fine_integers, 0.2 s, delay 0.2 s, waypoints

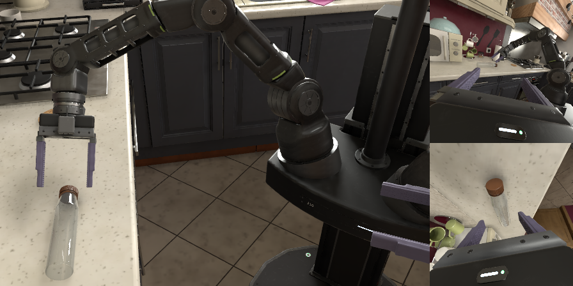R 544 -500 101, 57 38 -73, -70 69 -19, 88. L 370 106 208, 18 -98 -7, -98 -18 0, 110. Camera 925 155 721, -66 -45 -60, -56 83 -1
54352,-50045,10086,-10044,21677,1454,8800,36957,10566,20766,13966,-11642,13001,11000

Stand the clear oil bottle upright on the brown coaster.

55063,-49613,8118,-10043,21681,1455,6900,36968,10554,20761,13959,-11647,13010,11000
